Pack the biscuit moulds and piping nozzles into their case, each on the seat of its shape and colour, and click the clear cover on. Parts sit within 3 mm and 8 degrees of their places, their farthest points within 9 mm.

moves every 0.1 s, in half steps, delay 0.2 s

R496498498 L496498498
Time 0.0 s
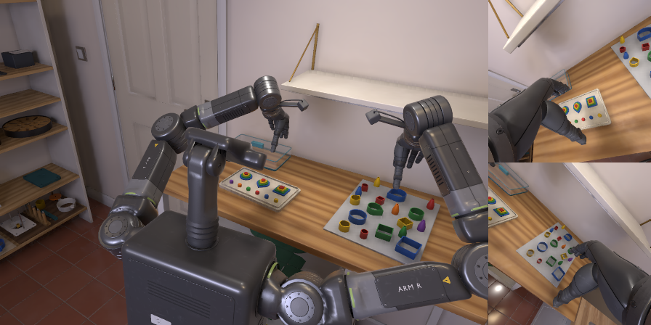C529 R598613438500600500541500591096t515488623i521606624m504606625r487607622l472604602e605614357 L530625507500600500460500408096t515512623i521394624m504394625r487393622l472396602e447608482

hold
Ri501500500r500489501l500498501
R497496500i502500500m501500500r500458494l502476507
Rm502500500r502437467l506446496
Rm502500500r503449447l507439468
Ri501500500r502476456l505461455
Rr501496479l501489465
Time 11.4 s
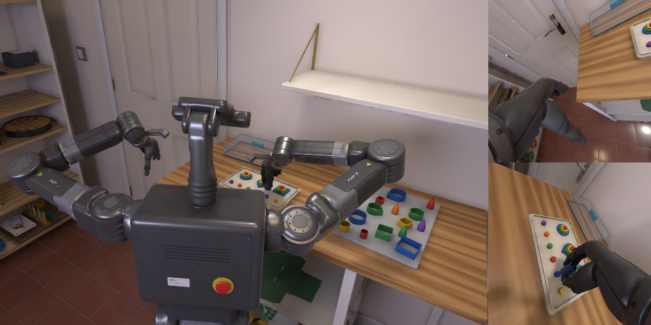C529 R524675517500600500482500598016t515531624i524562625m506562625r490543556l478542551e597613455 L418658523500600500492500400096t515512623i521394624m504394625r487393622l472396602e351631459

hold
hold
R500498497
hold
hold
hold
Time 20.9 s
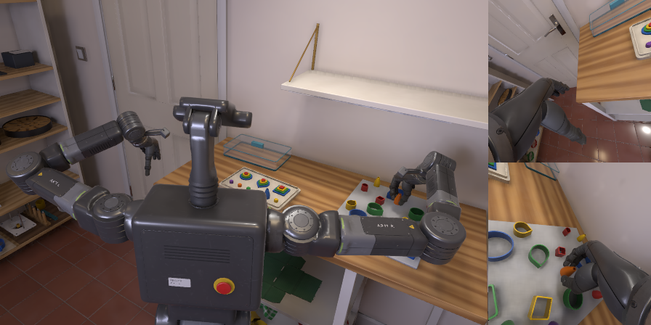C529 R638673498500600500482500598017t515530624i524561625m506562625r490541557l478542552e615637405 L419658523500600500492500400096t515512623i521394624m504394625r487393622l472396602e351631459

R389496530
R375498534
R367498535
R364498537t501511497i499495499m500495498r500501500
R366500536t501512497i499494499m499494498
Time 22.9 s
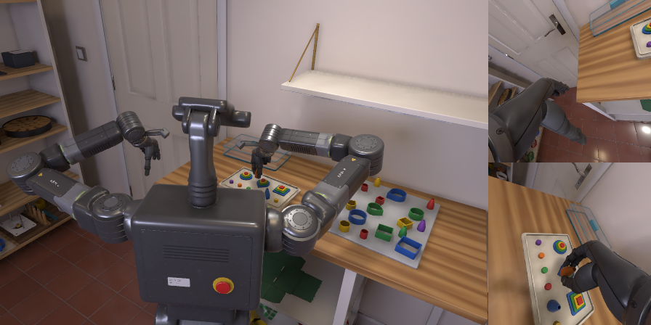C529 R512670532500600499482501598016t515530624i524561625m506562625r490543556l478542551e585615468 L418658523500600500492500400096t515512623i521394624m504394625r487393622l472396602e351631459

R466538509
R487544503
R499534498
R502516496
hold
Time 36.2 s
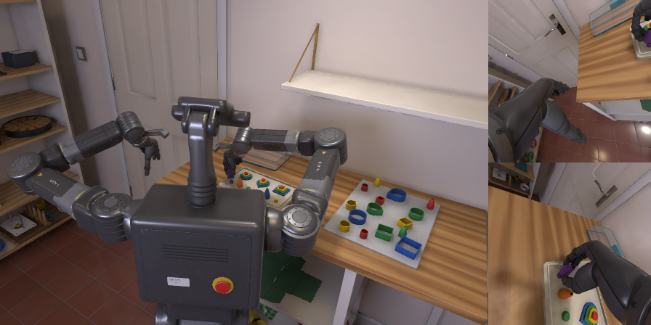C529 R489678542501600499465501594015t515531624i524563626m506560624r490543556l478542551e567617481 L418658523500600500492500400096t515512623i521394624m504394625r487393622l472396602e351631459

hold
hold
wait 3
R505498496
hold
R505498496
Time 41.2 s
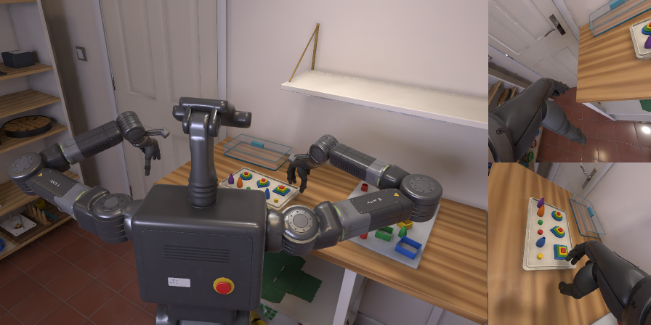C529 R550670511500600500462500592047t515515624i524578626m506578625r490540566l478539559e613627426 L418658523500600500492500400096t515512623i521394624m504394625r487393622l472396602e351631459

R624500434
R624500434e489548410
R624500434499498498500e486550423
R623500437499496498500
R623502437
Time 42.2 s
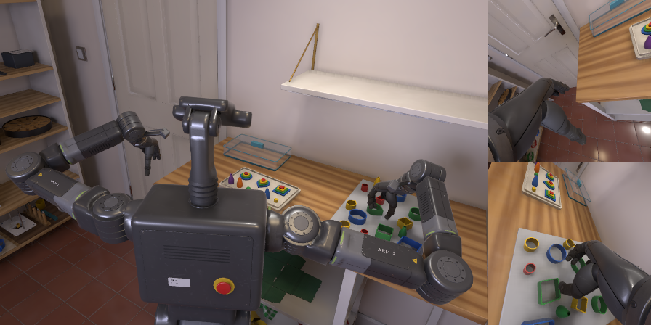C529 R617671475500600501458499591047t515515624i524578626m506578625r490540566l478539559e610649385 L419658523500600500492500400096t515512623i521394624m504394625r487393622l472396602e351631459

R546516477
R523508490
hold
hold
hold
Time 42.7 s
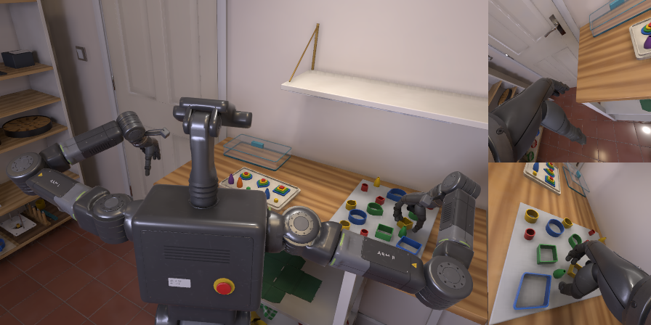C529 R633676467500600500457500590047t515515624i524578626m506578625r490540566l478539559e610650383 L419658523500600500492500400096t515512623i521394624m504394625r487393622l472396602e351631459

hold
hold
R495498504
R494498505
hold
hold
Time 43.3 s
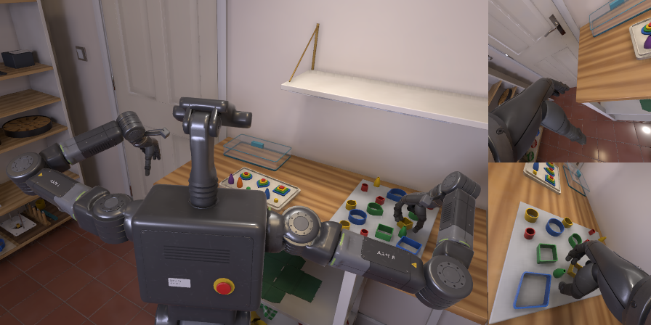C529 R633676467500600500457500590047t515515624i524578626m506578625r490540566l478539559e610650383 L419658523500600500492500400096t515512623i521394624m504394625r487393622l472396602e351631459

hold
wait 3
R497516500t500505500i500494500m500495500
R497536500t500511500i500489500m500489500
R499544498t500512500i500488500m500489500e495514494
R500536500t500510500i500489500m500489500
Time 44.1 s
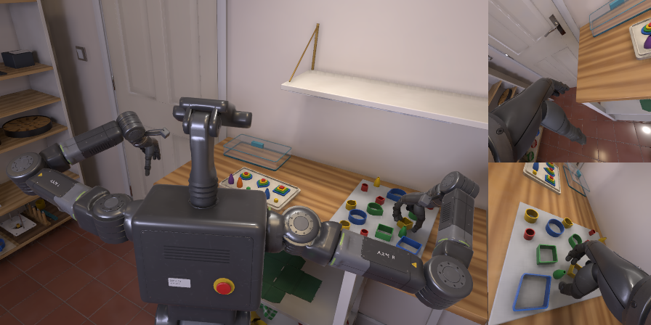C529 R633677467500600500457500590046t515516624i524577626m506577625r490540566l478539559e610650383 L419658523500600500492500400096t515512623i521394624m504394625r487393622l472396602e351631459

R498524501t500508500i500494500m500495500
R498514501t500502500i500496500m500495500
R498504501t500498500m501500500
Rt501503499i499496499m500498499r500500499
Rt501510497i499495498m500496498r500500497l501500498
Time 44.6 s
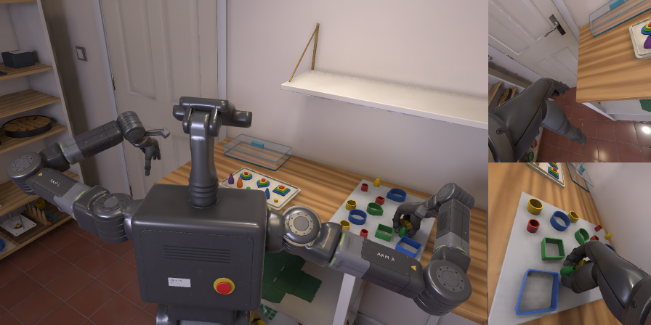C529 R633685467500600500457500590019t515529624i524563626m506564625r490540566l478539559e609652382 L419658523500600500492500400096t515512623i521394624m504394625r487393622l472396602e351631459

Rt501514496i499494498m500494498
Rt501510497i500495498m500496498r500500497l501501497
Rt501510498i499494499m500495499r500500497
Rl501500498
Rt501511497i499494498r500500497l500500498
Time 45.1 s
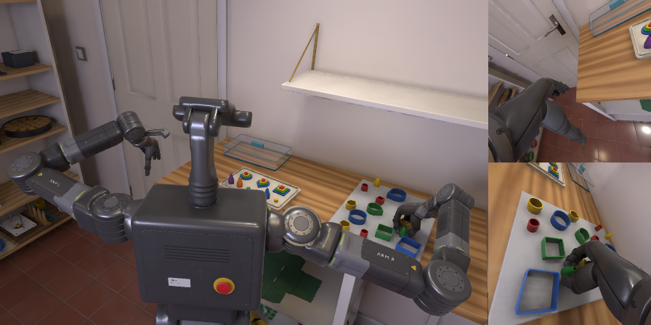C529 R633686467500600500457500590016t515530623i524561625m506562625r490540563l479540557e609652382 L419658523500600500492500400096t515512623i521394624m504394625r487393622l472396602e351631459

hold
Rm500495498r500501497l500500498
Rt501512497r500501497l500501498
R498488501i499494498l500501498
R498466501r500501498l500501498
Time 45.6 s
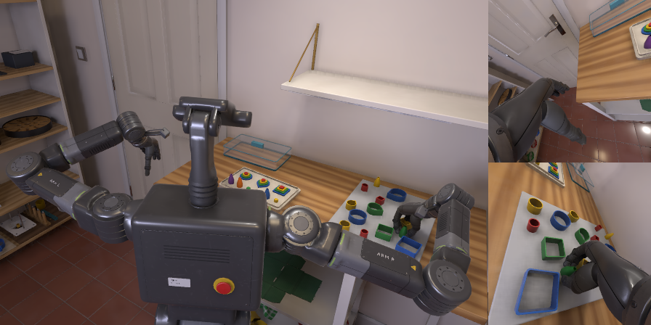C529 R633686467500600500457500590016t515530624i524561625m506562625r490540559l479540554e609652382 L419658523500600500492500400096t515512623i521394624m504394625r487393622l472396602e351631459

R494442502m499494497
R491426505
R479432512498502501500r500501499
R460450521498504501500
R435474533500504500500e502500506
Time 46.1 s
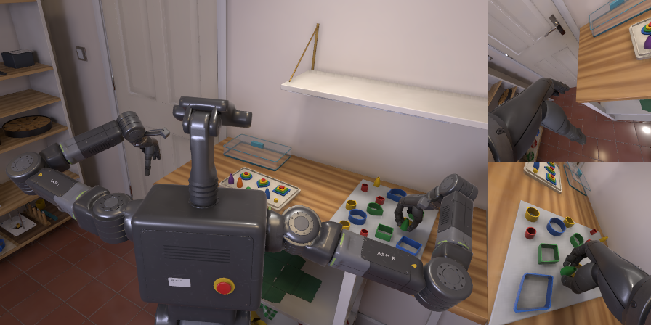C529 R632676467500600500457500590016t515530624i524561625m506562625r490542556l478541551e610650383 L419658523500600500492500400096t515512623i521394624m504394625r487393622l472396602e351631459

R409488545500506500500e502500506
R389496556500508500500e503498508
R375498561500510500500e508488519
R369500563500510500500e512480531
R368500565501510502500e514472545
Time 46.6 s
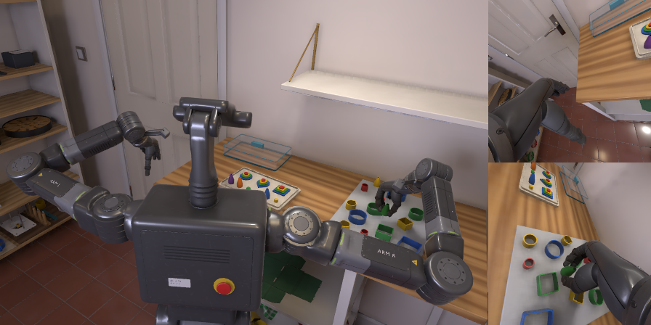C529 R614669476500600500462500592016t515530624i524561625m506561624r490542556l478541551e611649386 L419658523500600500492500400096t515512623i521394624m504394625r487393622l472396602e351631459

R367502567501510502500
R367498567501512502500
R371500565500512500500
R369498566501512502500
R369498566501512502500
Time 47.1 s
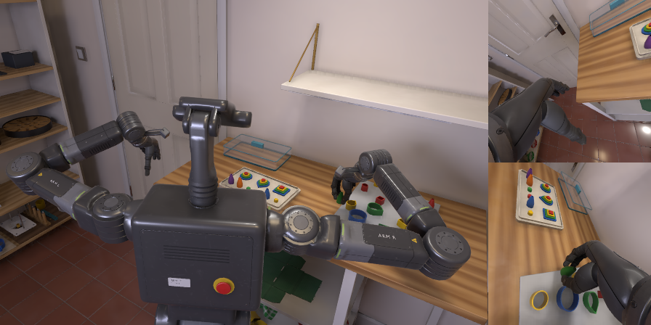C529 R581670493500600500470500595016t515530624i524561625m506561624r490542556l478541551e614640399 L419658523500600500492500400096t515512623i521394624m504394625r487393622l472396602e351631459

R369498563501512502500
R368500565501512502500e462434641
R369500563501512502500
R371498565500512500500
R369498563500510500500
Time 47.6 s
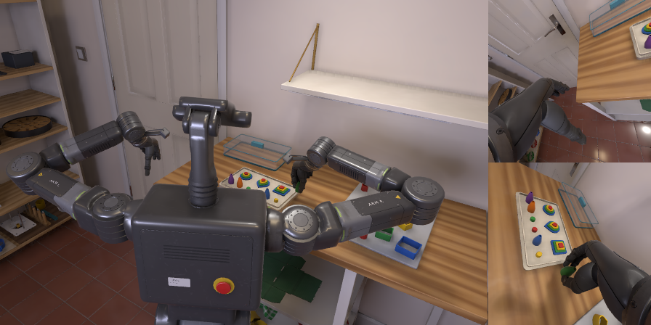C529 R551670508500600500479500598016t515530624i524561625m506561624r490542556l478541551e611625432 L418658523500600500492500400096t515512623i521394624m504394625r487393622l472396602e351631459

R377498560501510502500e408466619
R389500553503508500500e409474598
R411510541503506500500e419482575
R436524529501504502500e439502555
R464536515t501513496m500495498
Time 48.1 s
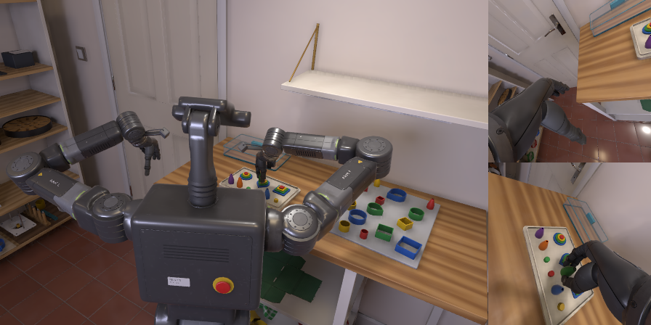C529 R516670525500600499489501599016t515530624i524561625m506561624r490542556l478541551e589614464 L418658523500600500492500400096t515512623i521394624m504394625r487393622l472396602e351631459

R486546505
R498536501
R502518499
hold
hold
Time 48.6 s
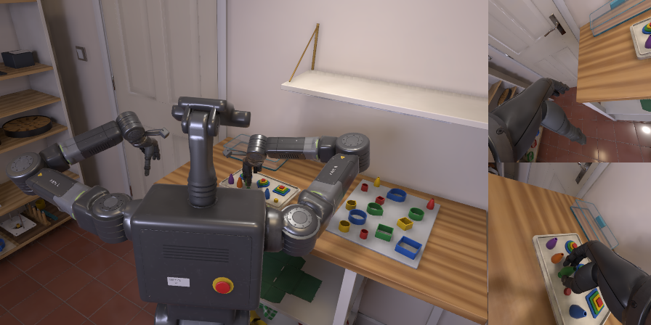C529 R506678530500600499490500600016t515530624i524561625m506562625r490542556l478541551e581617473 L418658523500600500492500400096t515512623i521394624m504394625r487393622l472396602e351631459

hold
hold
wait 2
R504498495
R505498494
hold
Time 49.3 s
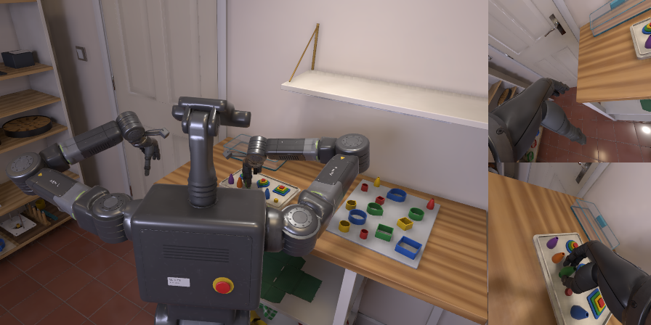C529 R506680530500600500490500600016t515531624i524561625m506562625r490542556l478541551e581618473 L418658523500600500492500400096t515512623i521394624m504394625r487393622l472396602e351631459

hold
hold
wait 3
R502508499
R502518499
R502522499
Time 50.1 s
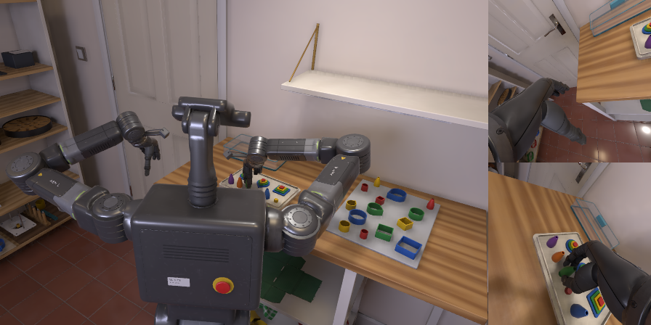C529 R507680529500600500490500600016t515531624i524561625m506562625r490542556l478541551e581618473 L418658523500600500492500400096t515512623i521394624m504394625r487393622l472396602e351631459

R502516499
hold
hold
hold
R503498498
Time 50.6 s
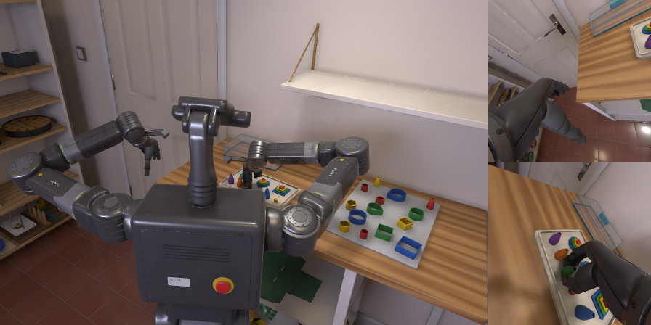C529 R507684530500600500490500600016t515531624i524561625m506562625r490542556l478541551e581620474 L418658523500600500492500400096t515512623i521394624m504394625r487393622l472396602e351631459

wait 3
Rt501506498i499497499m500497499
R500496497t500499500i500499500m500499500
Ri500501500m500501500
Rt500499500i500502500m500502500
Rt500499500i500503500m500503500
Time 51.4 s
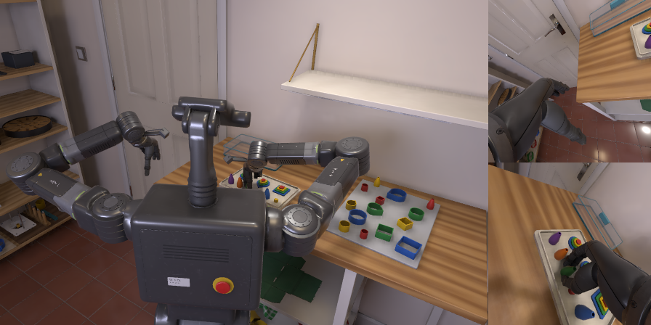C529 R507684529500600500490500600017t515529624i524561625m506562625r490542556l478541551e581620473 L418658523500600500492500400096t515512623i521394624m504394625r487393622l472396602e351631459

R502496499t500498500i500503500m500503500
R502486499t500492500i500509500m500509500r500500503l500499501
R502472499t500488500i500513500m500512500r500499504l501498505e498480494
R503452498502502499500m500511500r500498507
R508438497500504500500l500499503
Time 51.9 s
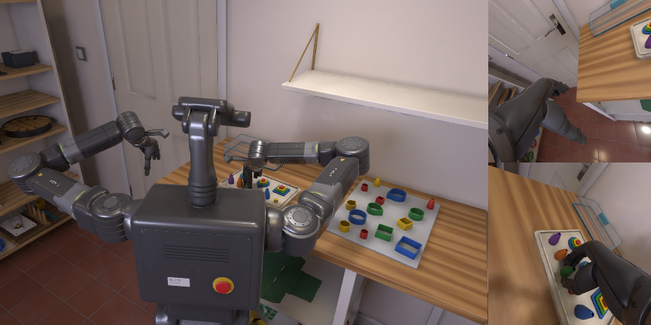C529 R507683529500600500490500600026t515526624i524566625m506567625r490542556l478541551e581620473 L418658523500600500492500400096t515512623i521394624m504394625r487393622l472396602e351631459

R521440494500504500500r500500504l500500502
R539450495500506500500r500500502l500500502
R567472489500508500500r500500502
R590488486500510500500l500500502e555504447
R615498482500514500500r500500502e566510431
